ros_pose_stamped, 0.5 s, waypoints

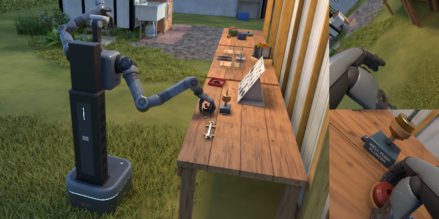R 84 -774 867, -1 -1 -100, 17 -99 1, 50, tips 17 11 124, 26 78 125, 6 78 125, -13 40 62. L 577 184 1253, 0 0 -100, -100 -1 0, 96, tips 17 13 122, 29 -106 123, 6 -107 125, -18 -107 121. Base. Camera -1837 -1077 1719, 87 27 -41, 31 -95 4
right_pose: {position: {x: 0.0843, y: -0.7744, z: 0.8668}, orientation: {x: 0.996, y: 0.086, z: -0.004, w: 0.005}}
right_gripper: {position: 0.0503}
right_thumb: {thumb_x: 0.0165, thumb_y: 0.0111, thumb_z: 0.1238}
right_index: {index_x: 0.0264, index_y: 0.0783, index_z: 0.1249}
right_middle: {middle_x: 0.0056, middle_y: 0.0777, middle_z: 0.1247}
right_ring: {ring_x: -0.0132, ring_y: 0.0404, ring_z: 0.0623}
left_pose: {position: {x: 0.5775, y: 0.1844, z: 1.2529}, orientation: {x: 0.709, y: -0.705, z: 0.001, w: 0.002}}
left_gripper: {position: 0.0960}
left_thumb: {thumb_x: 0.0169, thumb_y: 0.0127, thumb_z: 0.1219}
left_index: {index_x: 0.0291, index_y: -0.1060, index_z: 0.1235}
left_middle: {middle_x: 0.0056, middle_y: -0.1069, middle_z: 0.1246}
left_ring: {ring_x: -0.0180, ring_y: -0.1070, ring_z: 0.1210}
base: {forward: 0.0000, left: 0.0000, turn_left: 0.000}

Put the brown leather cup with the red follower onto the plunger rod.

right_pose: {position: {x: 0.0920, y: -0.7826, z: 0.9325}, orientation: {x: 0.996, y: 0.086, z: -0.004, w: 0.007}}
right_gripper: {position: 0.0352}
right_thumb: {thumb_x: 0.0185, thumb_y: 0.0311, thumb_z: 0.1208}
right_index: {index_x: 0.0254, index_y: 0.0684, index_z: 0.1229}
right_middle: {middle_x: 0.0056, middle_y: 0.0676, middle_z: 0.1226}
right_ring: {ring_x: -0.0132, ring_y: 0.0404, ring_z: 0.0584}
left_pose: {position: {x: 0.5775, y: 0.1842, z: 1.2529}, orientation: {x: 0.709, y: -0.705, z: 0.001, w: 0.002}}
